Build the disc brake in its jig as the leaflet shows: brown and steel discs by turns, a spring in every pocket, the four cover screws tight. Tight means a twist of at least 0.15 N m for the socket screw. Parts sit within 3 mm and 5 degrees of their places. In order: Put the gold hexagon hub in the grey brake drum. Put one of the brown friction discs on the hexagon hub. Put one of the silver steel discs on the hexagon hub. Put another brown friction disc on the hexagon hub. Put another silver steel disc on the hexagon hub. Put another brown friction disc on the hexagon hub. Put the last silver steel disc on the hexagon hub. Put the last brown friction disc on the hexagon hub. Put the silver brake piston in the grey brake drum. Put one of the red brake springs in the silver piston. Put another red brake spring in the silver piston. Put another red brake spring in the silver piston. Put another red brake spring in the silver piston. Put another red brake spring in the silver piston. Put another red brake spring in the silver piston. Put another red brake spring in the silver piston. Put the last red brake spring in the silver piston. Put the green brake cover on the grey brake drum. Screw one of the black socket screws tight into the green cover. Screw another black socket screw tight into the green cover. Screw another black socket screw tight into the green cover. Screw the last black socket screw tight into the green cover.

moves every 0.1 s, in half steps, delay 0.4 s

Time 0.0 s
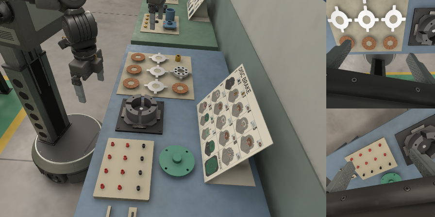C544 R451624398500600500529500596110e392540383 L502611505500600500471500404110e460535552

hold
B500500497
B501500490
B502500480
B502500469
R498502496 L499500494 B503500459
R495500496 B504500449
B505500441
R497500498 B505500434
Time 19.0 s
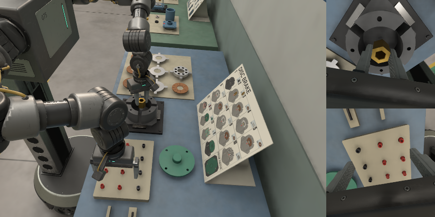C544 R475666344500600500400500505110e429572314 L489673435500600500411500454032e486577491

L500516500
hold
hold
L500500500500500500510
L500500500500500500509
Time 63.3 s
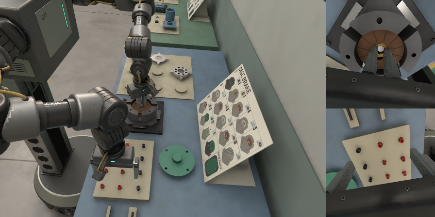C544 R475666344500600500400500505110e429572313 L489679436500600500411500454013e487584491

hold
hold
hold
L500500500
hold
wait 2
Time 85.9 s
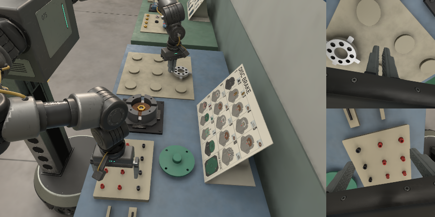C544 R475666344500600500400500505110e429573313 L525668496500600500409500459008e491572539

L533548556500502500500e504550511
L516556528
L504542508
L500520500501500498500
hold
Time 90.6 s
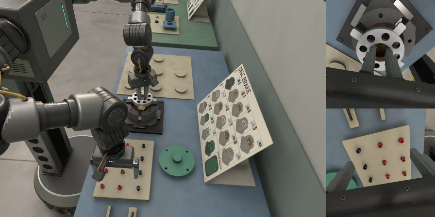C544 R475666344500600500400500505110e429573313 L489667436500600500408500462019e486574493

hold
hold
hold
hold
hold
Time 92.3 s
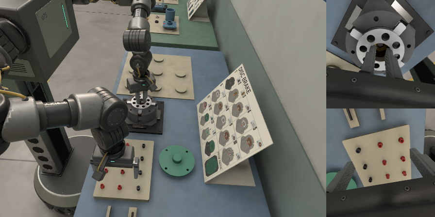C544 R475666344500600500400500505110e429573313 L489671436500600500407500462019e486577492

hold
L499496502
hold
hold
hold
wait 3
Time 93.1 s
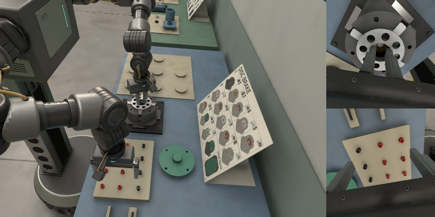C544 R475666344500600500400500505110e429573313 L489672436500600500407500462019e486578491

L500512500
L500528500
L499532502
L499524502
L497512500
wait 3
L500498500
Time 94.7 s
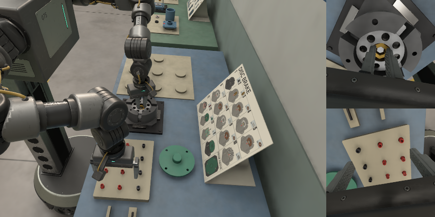C544 R475666344500600500400500505110e429573313 L489679436500600500407500463015e486583491

hold
L499476502
L500448503e498454506
L500424513497498500500e503442525
L501422531494496501500e511446551
L502438562489494504500e524462597
L504458589485490506500e528478628
L505474605482488507500e525494648
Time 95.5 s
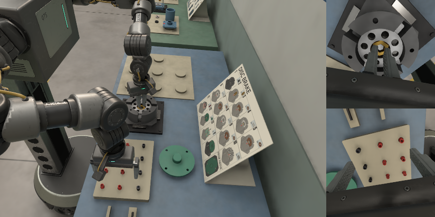C544 R475666344500600500400500505110e429573313 L489674436500600500407500462012e486579491

L505478608482486507500e514498655
L504478606482488507500e501500655
L503478604482488507500e488502655
L503478604481486505500
L505478605482486504500
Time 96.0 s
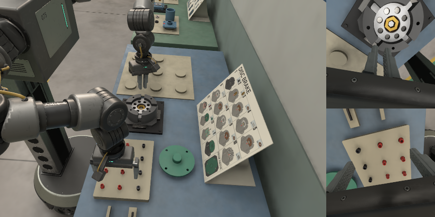C544 R475666344500600500400500505110e429572313 L490660451498599490410494457012e491570516

L506478606482486504500
L505478605484486505500
L505478605481486505500
L506478600482486504500e420512626
L505482585486486502500e428506596
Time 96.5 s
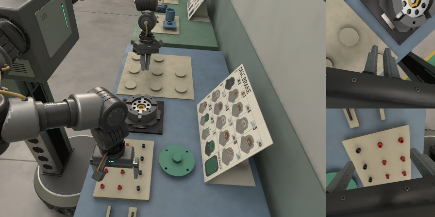C544 R475666344500600500400500505110e429573313 L491655478496596473416482449012e487572555

L504484564489490501500
L501492534
L501496511499498502500
hold
hold
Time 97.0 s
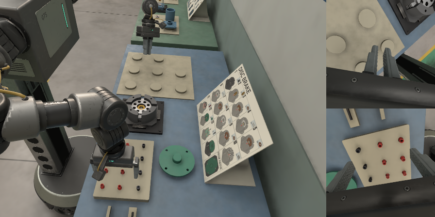C544 R475666344500600500400500505110e429572313 L492649503498591459424472442012e470575587

hold
R499522502500500500460
R499546502500500500460
R498560499500500500460
R501556498500500500460e508542499
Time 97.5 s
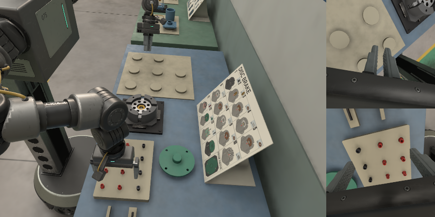C544 R475666344500600500400500505110e429573313 L492648507498590456425469441012e466575592

R500538500500500500460 L500500500
R497518500500500500460
R500502500501500498462
R500500500
R500500500500500500500
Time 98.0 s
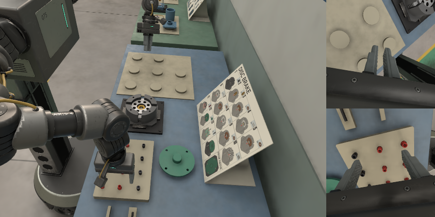C544 R475676344500600500400500505073e431579314 L492648507498590456425470441012e466575592

hold
hold
R500514500
R501526498
R501534498
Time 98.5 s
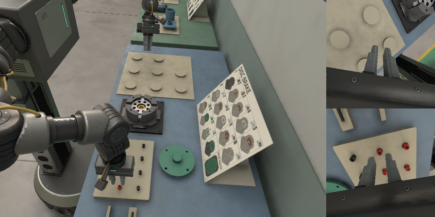C544 R475679344500600500400500505020e431581313 L492648508498590456425470441012e466575592

R503530500
R501522498
R501510498
hold
hold
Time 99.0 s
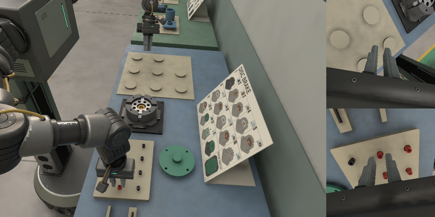C544 R475683344500600500400500505020e432583314 L492648508498590456425470441012e466575592

R499498502500500500488
hold
R500500500
hold
hold
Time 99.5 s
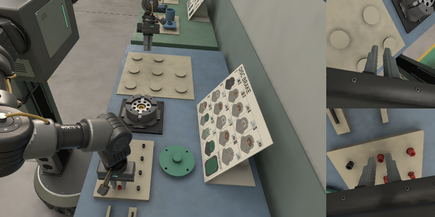C544 R475686344500600500400500505020e433585314 L492648508498590456425470441012e466575592

hold
R500474500500500500495
R500444500
R499412507
R501402521
R509420550e523450520
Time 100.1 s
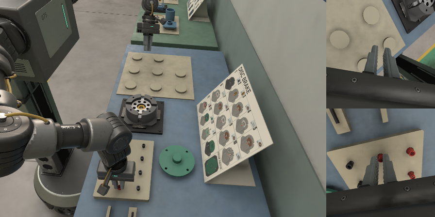C544 R475686344500600500400500505011e433585314 L492648508498590456425470441012e466575592

R518450582
R522478606
R525492615
R523498617
R521500617
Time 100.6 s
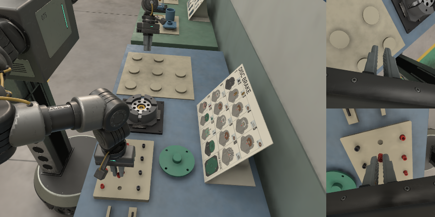C544 R476667348501600500400501505010e431575314 L492648507498590456425470441012e466575592

R520500614e577490577
R522500616e575490586
R523500614e570494592
R522500616e565500596
R522500616
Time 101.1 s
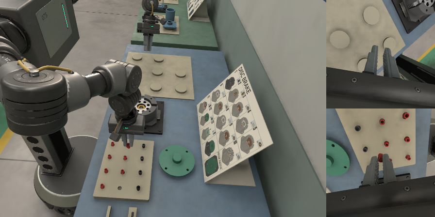C544 R482664376500600499400500505010e451572329 L492648508498590456425470441012e466575592

R522498616
R521500613
R519502606
R514510579
R509518550
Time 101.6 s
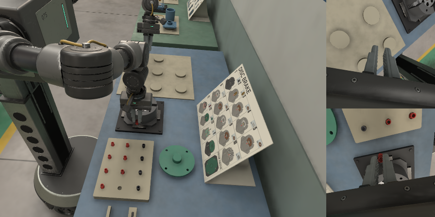C544 R487664405500600500400500505010e468571353 L492648508498590456425470441012e466575592

R504518521e507508523
R501512506
R501504498
hold
hold
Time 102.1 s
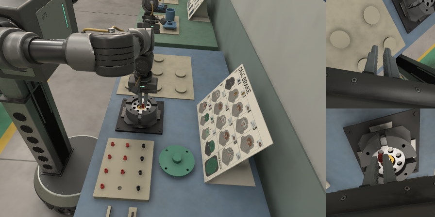C544 R491666427500600500400500505010e477573373 L492648508498590456425469441012e466575592

hold
hold
R498510499
R498520499
R498524499
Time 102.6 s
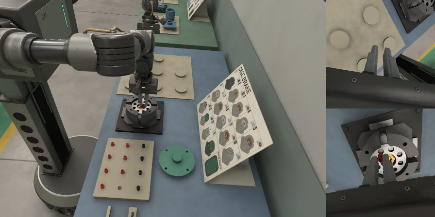C544 R492668428500600500400500505010e477574375 L492648508498590456425469441012e466575592

R500520500
R500516500
R500514500
hold
hold
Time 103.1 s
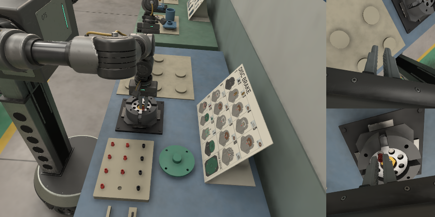C544 R492671428500600500400500505010e477576375 L492648508498590456425469441012e466575592

hold
R500500500500500500510
hold
hold
hold
hold
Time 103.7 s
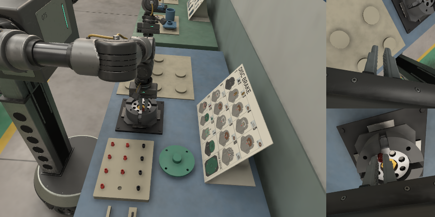C544 R492674428500600500400500505010e478578375 L492648508498590456425469441012e466575592

hold
R496482495
R495466484
R490470454
R482488423
R477498396e463488403
R475500385
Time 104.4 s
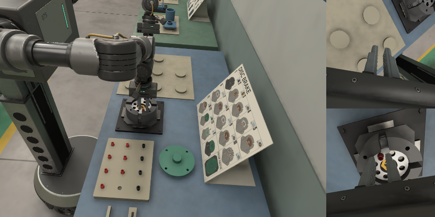C544 R491672427500600500400500505020e478578375 L492648508498590456425469441012e466575592

R473500381
R472500382
R474498384
R474500384e428498407
R472500382e423498413
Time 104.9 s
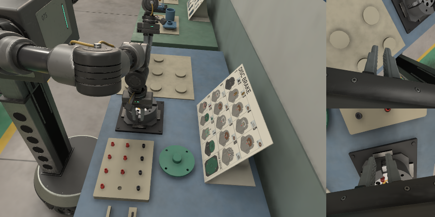C544 R487669406500600500400500505020e471574356 L492648507498590456425469441012e466576592

R474502384e418502416
R474510389e423508430
R477524402
R486540433
R493552467
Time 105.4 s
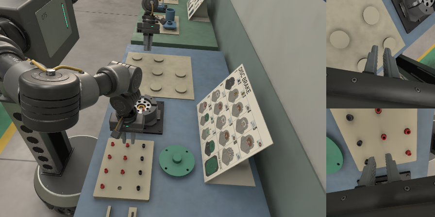C544 R480669376500600500400500505020e453574331 L492648508498590456425469441012e466575592

R497540490
R500520500
R502504501
hold
hold
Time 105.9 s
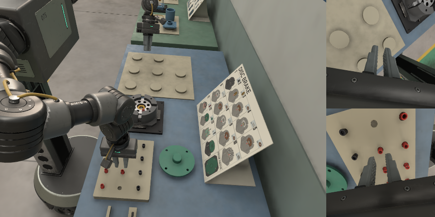C544 R476678358500600500400500505020e440579319 L492648507498590456425470441012e466576592

hold
hold
R502514501
R500528503
R499534502
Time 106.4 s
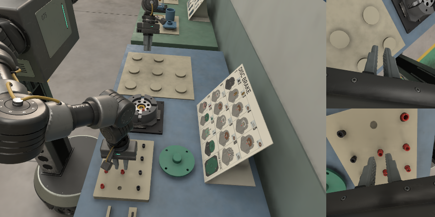C544 R476679359500600500400500505020e440581319 L492648507498590456425470441012e466575592

R500530500
R500520500
R500510500
hold
hold
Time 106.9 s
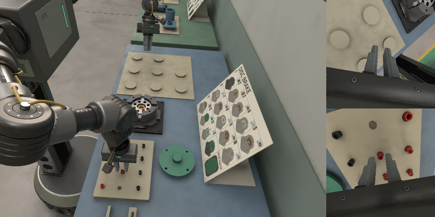C544 R476684359500600500400500505020e441583320 L492648508498590456425470441012e466575592

R499500502500500500489
hold
R500500500
hold
hold
hold
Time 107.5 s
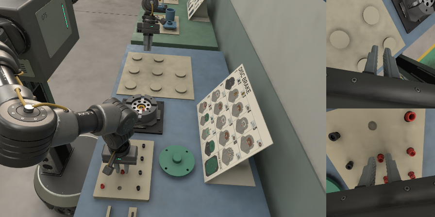C544 R476686359500600500400500505020e442585320 L492648508498590456425470441012e466575592

R500474500500500500495
R499444502
R501416506e486448495
R502406517e495438504
R506420545
R510446576
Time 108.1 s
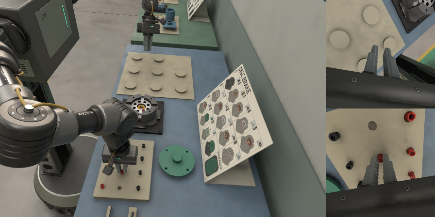C544 R476685359500600500400500505010e441584320 L492648507498590456425469441012e466576592

R514476599
R517490609
R514498612
R513500614e574492585
R514500612e568492588
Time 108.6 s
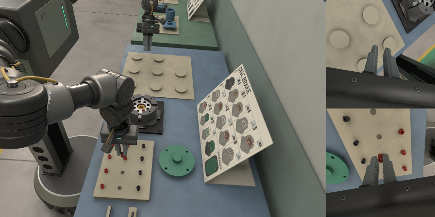C544 R477666367500600500400500505010e444572323 L492648507498590456425470441012e466575592

R514500612e563494595
R514500612
R514500612
R514500609
R513502604
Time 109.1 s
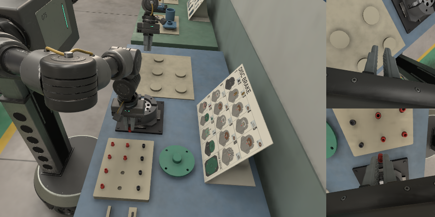C544 R481664395500600499400500505010e462570343 L492648507498590456425470441012e466575592

R510510579
R506518548
R503518520
R502512504
hold
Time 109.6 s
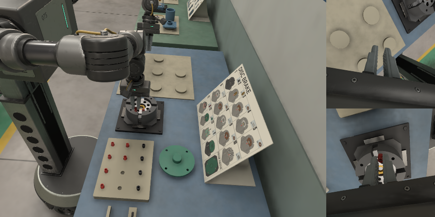C544 R484665422500600500400500505010e475571368 L492648508498590456425470441012e466576592

R498502499
hold
hold
hold
R501510498e502502501
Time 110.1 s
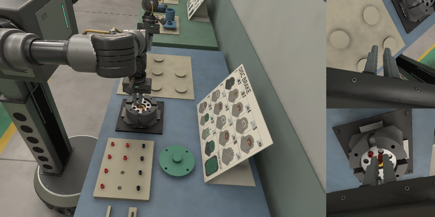C544 R485668428500600500400500505010e477574374 L492648507498590456425470441012e466576592

R500520500e503510502
R500522500e503514502
R500518500e502512501
R500516500
R498512499
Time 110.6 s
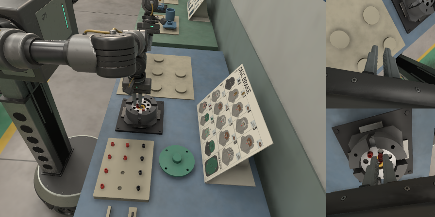C544 R485669428500600500400500505010e477574374 L492648508498590456425469441012e466575592

R498506499
R500502500
hold
hold
hold
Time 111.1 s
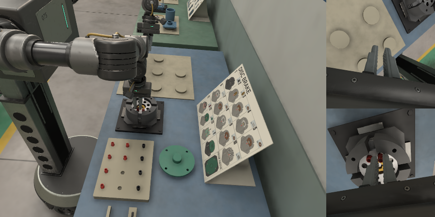C544 R485673428500600500400500505010e478577374 L492648508498590456425469441012e466576592

R500500500500500500510
hold
hold
hold
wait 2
R498482496
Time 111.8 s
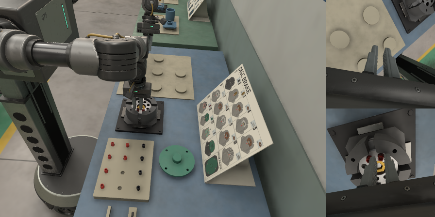C544 R485674428500600500400500505020e478578375 L492648508498590456425469441012e466576592

R495468486
R488470460
R480488431
R474498406
R469500393e457494401
R467500389e450492398
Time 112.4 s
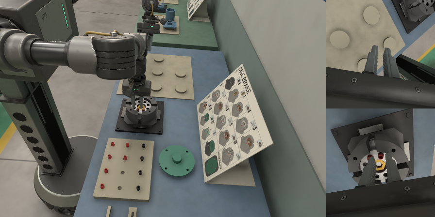C544 R485670427500600500400500505020e477575373 L492648508498590456425469441012e466576592

R468500391e443494400
R466500393
R468500394
R468500391
R469500390
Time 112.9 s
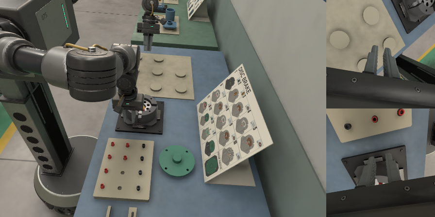C544 R478669403500600500400500505020e468573352 L492648507498590456425469441012e466575592

R469500390e410506417
R468500391e403504423
R469500393e403506433
R468502394e401512438
R472512400e411518451
